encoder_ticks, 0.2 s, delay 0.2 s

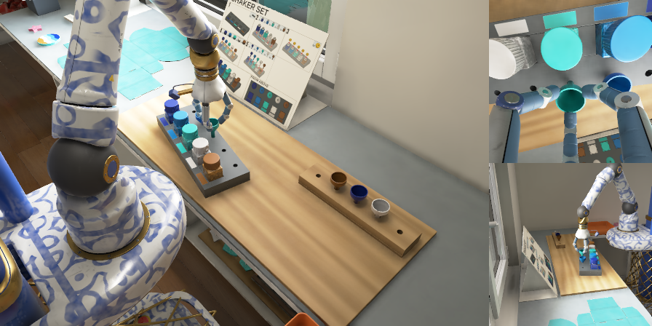R joints -33 33 -10 112 10 36 -23, 454 182 100, 1 1 -100, 78 63 1, 33, tips 0 -24 145, 21 12 145, -22 12 145. Torso joints 506. Base. Camera -60 -558 798, 47 55 -69, 75 -66 -2
1674,2421,1934,3318,2159,2455,1791,33,0,-24,145,21,12,145,-22,12,145,506,0,0,2048

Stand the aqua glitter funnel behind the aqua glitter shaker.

1665,2447,1923,3319,2184,2430,1770,18,0,-11,140,0,4,135,0,3,134,505,0,0,2048
